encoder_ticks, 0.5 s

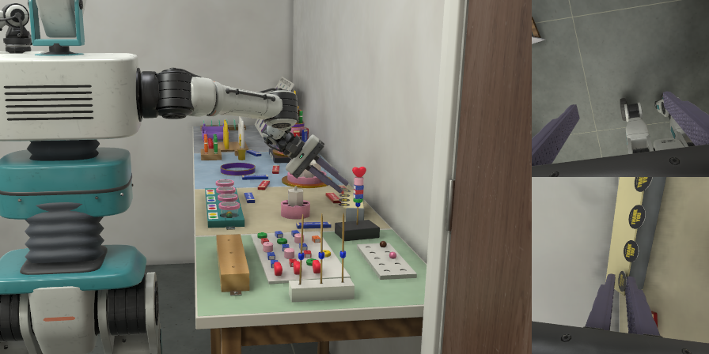R joints 70 61 -91 60 -139 87 25, 438 -722 74, -19 -77 -61, 15 60 -79, 17. L joints 120 42 -95 106 -65 98 -115, 406 172 312, 0 0 -100, 0 -100 0, 128. Torso joints 375. Base. Camera -1341 -281 556, 96 -11 -24, -12 -99 0
2844,2739,1008,2733,463,3039,2330,17,3410,2521,966,3249,1313,3164,739,128,375,0,0,2048

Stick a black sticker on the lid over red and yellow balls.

2845,2740,1008,2734,463,3039,2329,7,3410,2521,966,3249,1313,3164,739,128,375,0,0,2048
